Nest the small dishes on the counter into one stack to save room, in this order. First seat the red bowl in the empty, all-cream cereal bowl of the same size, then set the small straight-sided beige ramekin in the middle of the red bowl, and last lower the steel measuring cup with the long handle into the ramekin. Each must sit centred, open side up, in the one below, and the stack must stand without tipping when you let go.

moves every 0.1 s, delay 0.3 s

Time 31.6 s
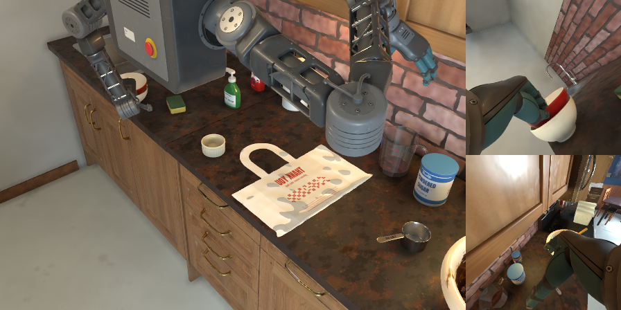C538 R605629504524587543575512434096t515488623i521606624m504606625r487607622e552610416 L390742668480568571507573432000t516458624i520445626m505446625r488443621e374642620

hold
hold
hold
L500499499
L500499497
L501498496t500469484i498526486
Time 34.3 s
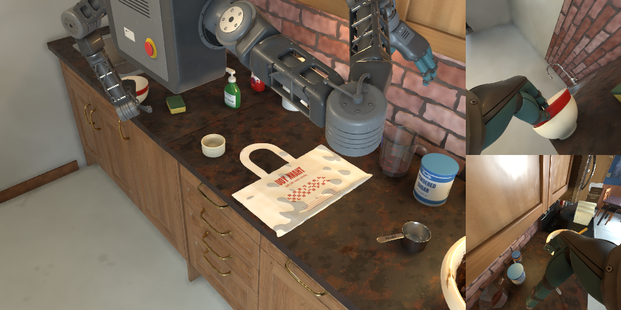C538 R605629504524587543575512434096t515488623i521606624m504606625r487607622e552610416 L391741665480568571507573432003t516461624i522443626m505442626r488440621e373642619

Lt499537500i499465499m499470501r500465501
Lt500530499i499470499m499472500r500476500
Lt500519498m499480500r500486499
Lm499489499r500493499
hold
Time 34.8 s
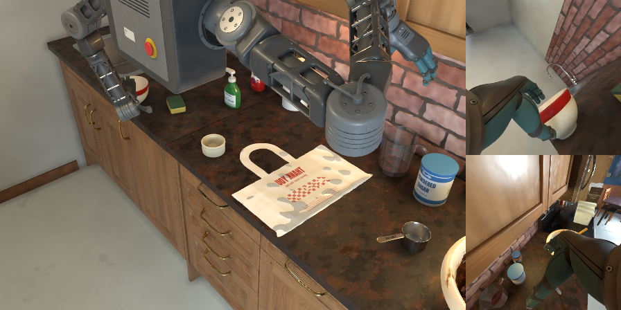C538 R605629504524587543575512434096t515488623i521606624m504606625r487607622e552610416 L391741665480568571507573432087t515505625i521401625m505405626r487401623e373642619

hold
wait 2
L500499500
hold
L500498500
L500497500
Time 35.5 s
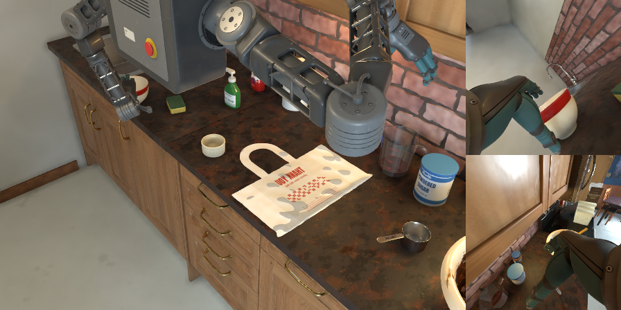C538 R605629504524587543575512434096t515488623i521606624m504606625r487607622e552610416 L391741665480568571507573432096t515512623i521394624m504394625r487394622e373642619

L500497500
L500495500
L500492498
L500487496
L501481493499501501500
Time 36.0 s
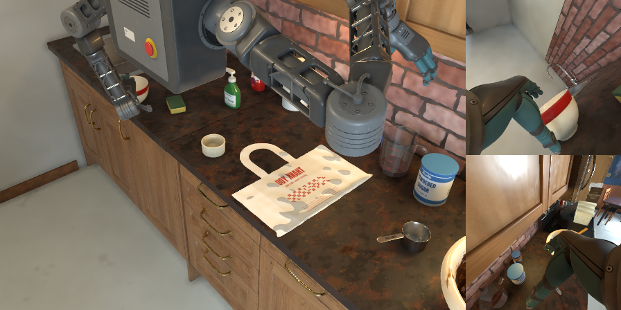C538 R605629504524587543575512434096t515488623i521606624m504606625r487607622e552610416 L391740665480568571507573432096t515512623i521394624m504394625r487394622e373641619

L508477487498505503500
L517475480498510505500
L525480474497513507500
L530485472497515508500
L531491472497516508500
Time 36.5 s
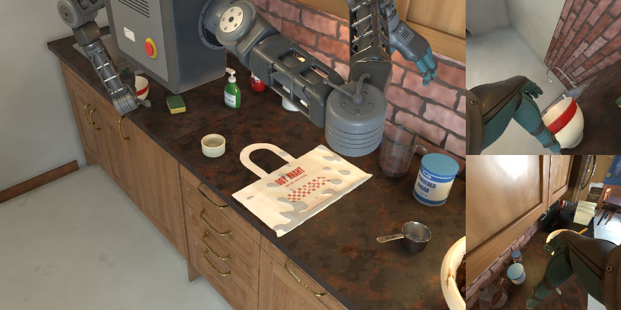C538 R605629504524587543575512434096t515488623i521606624m504606625r487607622e552610416 L394730659482569571500572430096t515512623i521394624m504394625r487394622e370633624

L530495474496516508500
L529497476496516508500
L528498478496517508500e504498506
L527499478496517508500
L526499480496516508500
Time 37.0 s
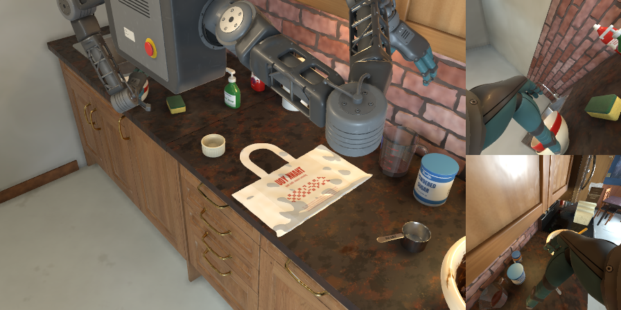C538 R605629504524587543575512434096t515488623i521606624m504606625r487607622e552610416 L410725646492571570471565430096t515512623i521394624m504394625r487394622e370630626

L525500480496516509500
L525500480497516509500
L525501481496517508500
L524501481496516508500
L524501481496516508500
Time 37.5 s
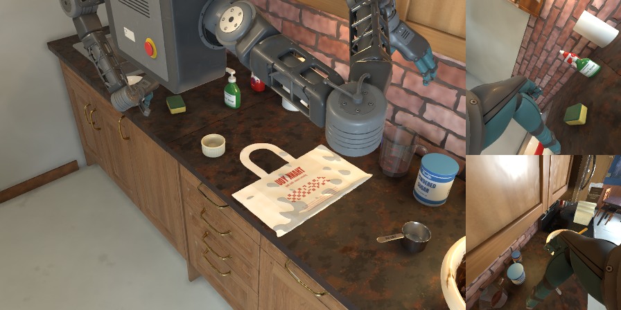C538 R605629504524587543575512434096t515488623i521606624m504606625r487607622e552610416 L424724635500575566442554439096t515512623i521394624m504394625r487394622e371629628

L525501480496516508500
L525501482496517508500
L525502482496516508500
L524502481496516509500
L525502480495516509500
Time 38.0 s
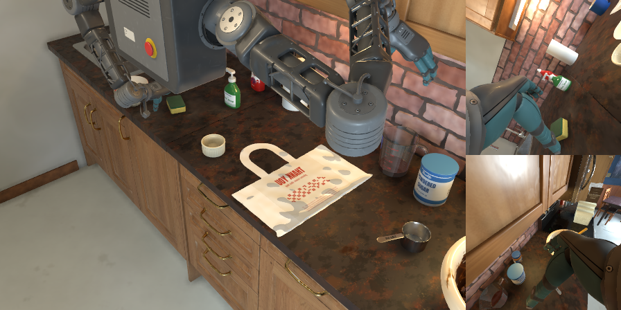C538 R605629504524587543575512434096t515488623i521606624m504606625r487607622e552610416 L437725625507580559420540456096t515512623i521394624m504394625r487394622e372627630

L526502481495516508500
L526503481496516508500
L527504480496516508500
L528505480496517508500
L529505479496517508500
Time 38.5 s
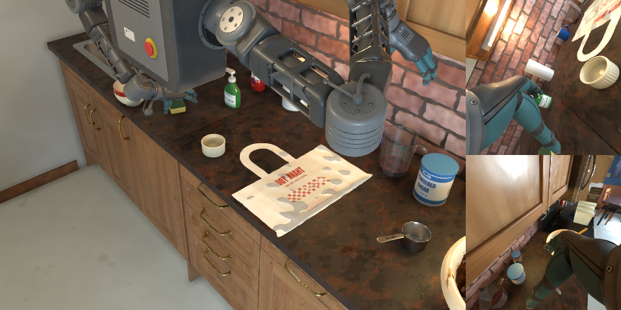C538 R605629504524587543575512434096t515488623i521606624m504606625r487607622e552610416 L451727615511585551405524479096t515512623i521394624m504394625r487394622e374627632

L530506478496516509500
L531508477496515509500e513519500
L533511476496515508500
L531514478496515507500
L527516480496512506500
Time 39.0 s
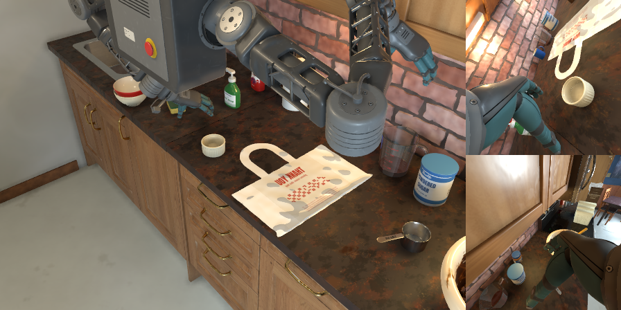C538 R605629504524587543575512434096t515488623i521606624m504606625r487607622e552610416 L466730603510590542401509506096t515512623i521394624m504394625r487394622e378634632

L519516487497509505500
L510514492498506503500
L503510498
L500505500
hold
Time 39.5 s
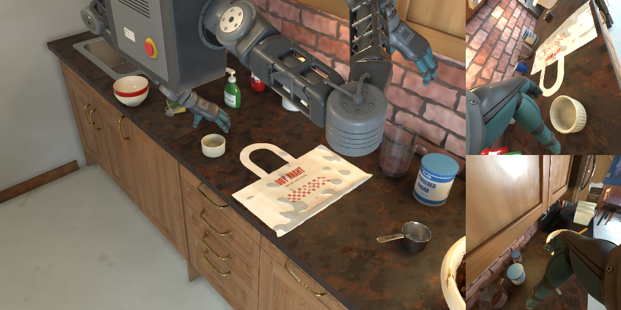C538 R605629504524587543575512434096t515488623i521606624m504606625r487607622e552610416 L478737594509593535403500526096t515512623i521394624m504394625r487394622e386645630

hold
L500503500
L501507500
L502514499
L502520499
L501523499
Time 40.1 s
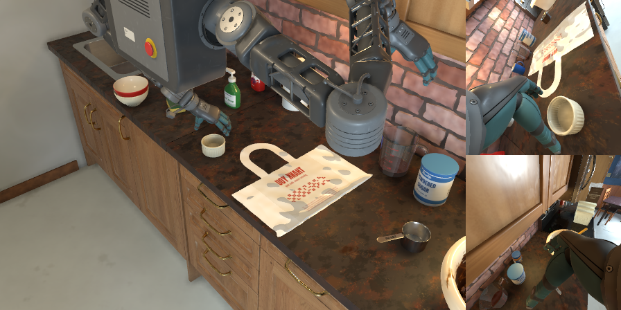C538 R605629504524587543575512434096t515488623i521606624m504606625r487607622e552610416 L478739594509593535404500526096t515512623i521394624m504394625r487394622e387646630

L501522500
L501516500
L500510500
L500505500
hold
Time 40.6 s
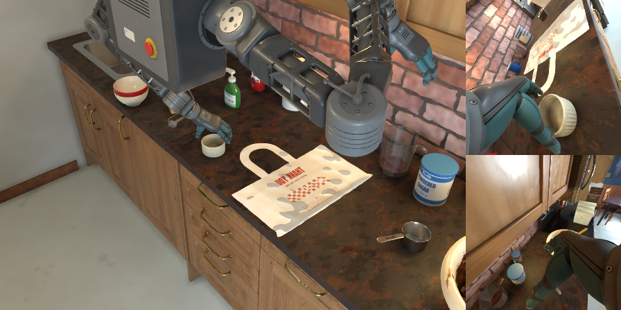C538 R605629504524587543575512434096t515488623i521606624m504606625r487607622e552610416 L479750594509593535403500526096t515512623i521394624m504394625r487394622e389652625

L500500500
hold
Lt500495502i500508502m500506500r500505500
Lt500488502i500510502m500512500r500511500
Lm500512500r500511500
Lt500495500i500505500m500505500r500504500
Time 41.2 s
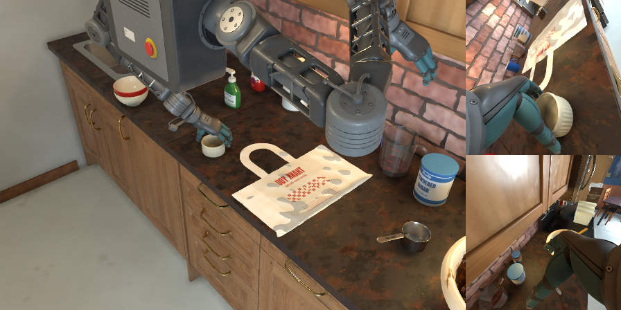C538 R605629504524587543575512434096t515488623i521606624m504606625r487607622e552610416 L479751594509593535403500526096t515512623i521396624m504395625r487395622e389652625

Lt501501501i500499500m500499500r500504500
Lt501487503i500508501m500504500
Lt501472503i499516502m500509500
Lt501459500i499523501m500513499
hold
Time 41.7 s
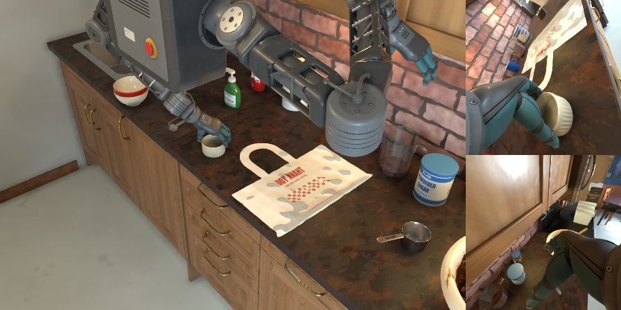C538 R605629504524587543575512434096t515488623i521606624m504606625r487607622e552610416 L479751594509593535403500526087t515505625i521403626m504403625r487406622e389652625

Li499524501m501514500
Lt502465499m501514499
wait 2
L500495500
L499489500
L496479505500499500500e496486511
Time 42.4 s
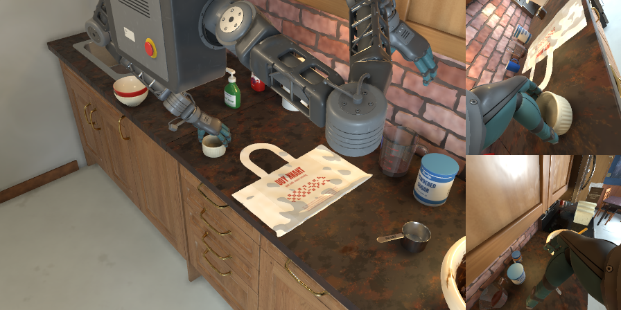C538 R605629504524587543575512434096t515488623i521606624m504606625r487607622e552610416 L479751594509593535403500526082t515500626i521403626m504404625r487407622e389652625

L490472511500496500500e491478515
L479470521500493500500
L469472529500491500500
L463476536500490500500t500465500
L463479539500488500500
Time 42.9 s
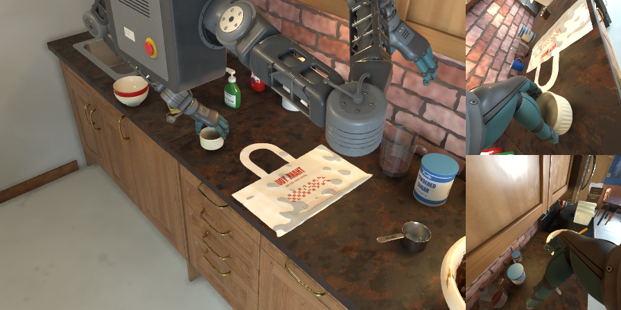C538 R605629504524587543575512435096t515488623i521606624m504606625r487607622e552610416 L474741598508593535402500521082t516500626i521403626m504404625r487407622e385643630

L462482539500487500500
L461484539501486500500
L460486540501486500500
L460487540500485500500
L460488541500484500500t499465500m501514500
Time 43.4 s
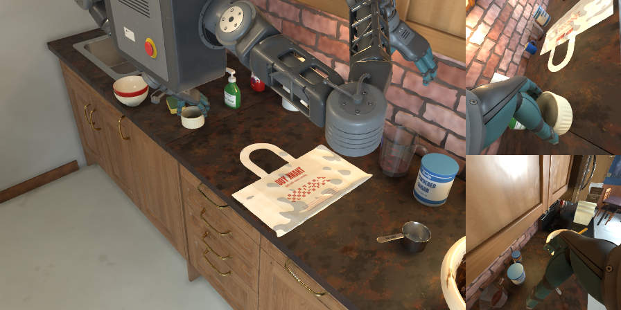C538 R605629504524587543575512435096t515488623i521606624m504606625r487607622e551610416 L454731618500593536400500500082t516500626i521403626m504404625r487407622e377620639

L460489541501484500500
L460489541501484500500
L459489541500484500500
L459490542500484500500
L460491541500484500500
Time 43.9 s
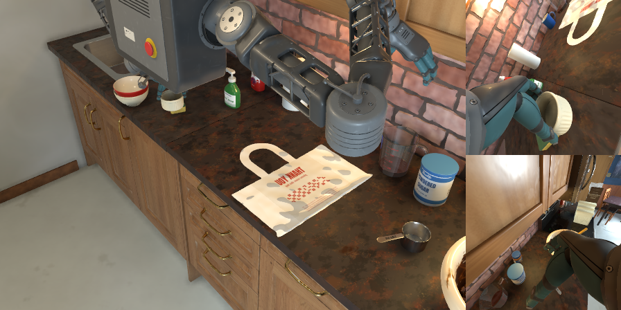C538 R605629504524587543575512434096t515488623i521606624m504606625r487607622e552610416 L433725638490593535404500473082t514501626i521403626m504403626r487407622e379600644

L460492541500484500500
L460492541501485500500
L459493542501486500500
L459495541500487500500
L459497541500488500500
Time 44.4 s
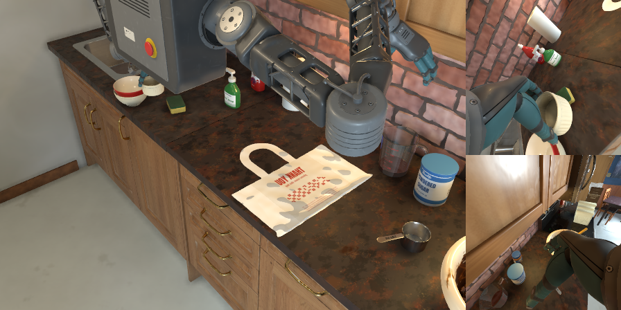C538 R605629504524587543575512434096t515488623i521606624m504606625r487607622e552610416 L412721659481593530415500447082t514501626i521403626m504403626r487407622e383587646

L461500539500489500500t502465500
L466504534500492501500
L474509527500494501500
L484511516501496500500
L493511507501497500500
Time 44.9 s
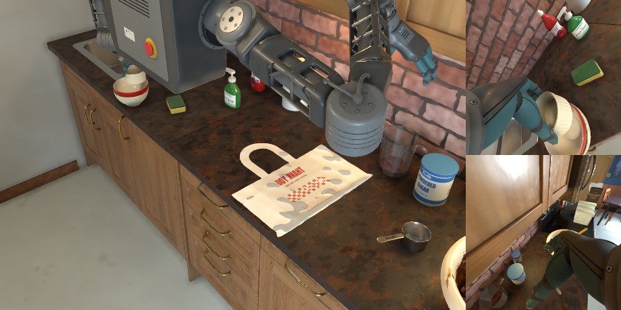C538 R605629504524587543575512434096t515488623i521606624m504606625r487607622e552610416 L391721679475593526427500432082t515501626i521403626m504404626r487407622e383585645

L498506502
hold
hold
hold
L500503500
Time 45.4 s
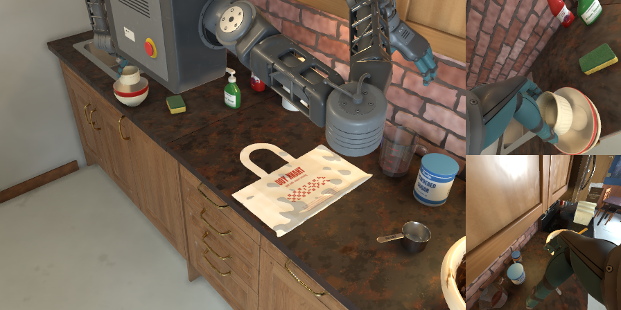C538 R605629504524587543575512434096t515488623i521606624m504606625r487607622e552610416 L387725684474593525430500428082t515501626i521403626m504404626r487407622e381590645

L500507500
L500514499499500500500
L500520499
L500524499499500499500
L500526499
L500522500
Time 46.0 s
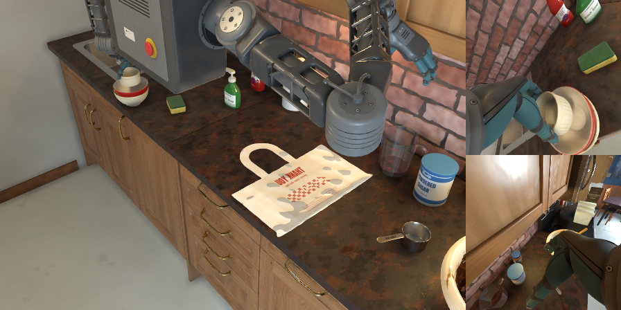C538 R605629504524587543575512434096t515488623i521606624m504606625r487607622e552610416 L387729683474593525430499428082t515501626i521403626m504404626r487407622e380595644

L500518500
L500512501
L500508501
hold
hold
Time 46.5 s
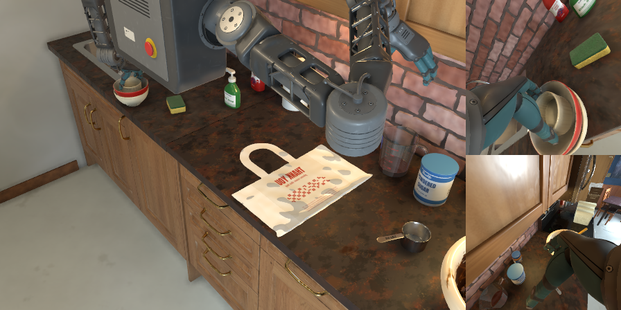C538 R605629504524587543575512434096t515488623i521606624m504606625r487607622e552610416 L387741683475594524430499428082t515501626i521403626m504404626r487407622e378606642

hold
Rt500504501i500498501m500499500r500496500 L500500500t500483501i499512501m500507500
Rt500515504i500492503m500495501 Lt501500500i500501500m500501500
Rt500505501i500497501m500498500 Lt500502500i500498500m500498500r500498500
Rt500499500m500497500 Lt500502500m500496500r500496500
Li500498501
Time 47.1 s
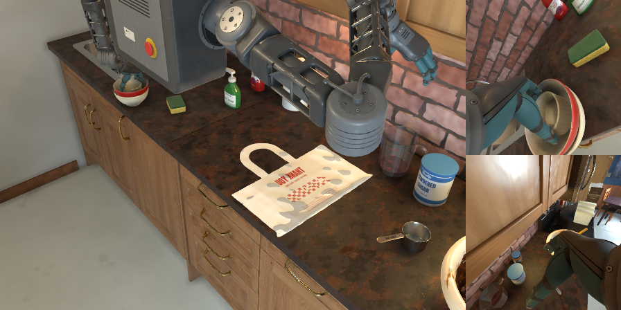C538 R605629504524587543575512434096t515490624i521605625m504606625r488604622e552610416 L387742683475594524430499428083t515501626i521403626m504404626r487407622e378607642

Li500499500
Li500499500
hold
hold
hold
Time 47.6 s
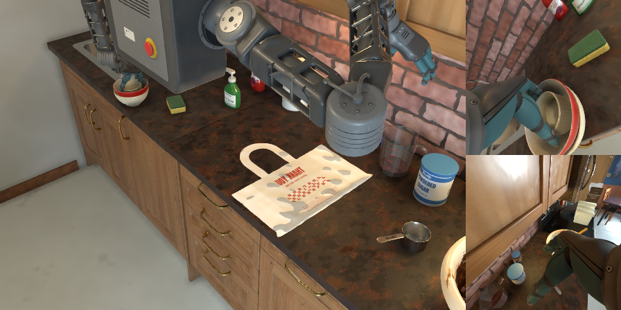C538 R605629504524587543575512434095t515492624i521601626m504602625r488603622e552610416 L387742683475594524430499428089t515504625i521400626m504400626r487403622e378607642

R500500498
R501501493499499500500
R501501485498497500500
R502501475498496499500
R502502464496493499500
R503502454494491499500e453536488 L500498500
R504502447493489498500e448532491 L500495500
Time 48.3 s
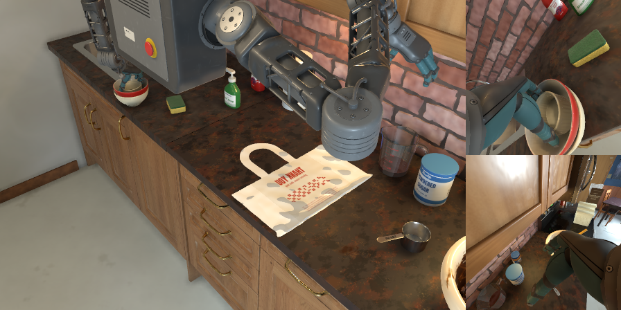C538 R606629500523587543576511436095t515492624i521601626m504602625r488603622e546616413 L387742683475594524430499428090t515504625i521399626m504400626r487403622e378607642

R505503445492487498500e447528493 L500491500
R505505445491486498500 L499488500t500501500i500498500m500497500r500493500
R505507446491485498500e460529506 L500486500t500503499
R505511447491484497500e465526509 L500484499t500504499
R506515451491484497500 L500480498t500504499
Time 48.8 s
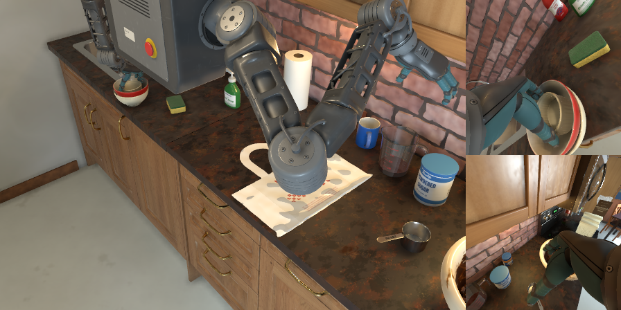C538 R607631475518591537587502451095t515492624i521601626m504602625r488603622e521631410 L387739683475594524430499428089t515504625i521399626m504400626r487403622e378604643

R507521455490484498500 L500478493
R509527461490484498500 L500479485
R509534469490484497500e486516510 L500483477t500501500
R510540479490484497500e490517511 L500487471
R510544491490484497500 L500492469
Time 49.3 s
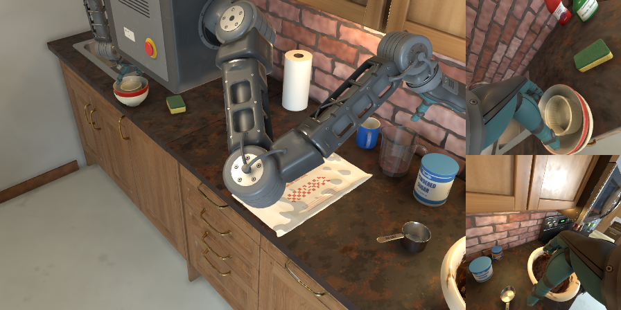C538 R611638450513595527597493478095t515492624i521601626m504602625r488603622e506639412 L387730681475594524430500428096t515509624i521397625m504397626r487397622e380593645

R510545498490484498500 L500496467
R510545505490484498500 L499499466
R510544510491484497500 L500500467
R509544514491484497500 L500502467
R508544517491484497500 L500503467
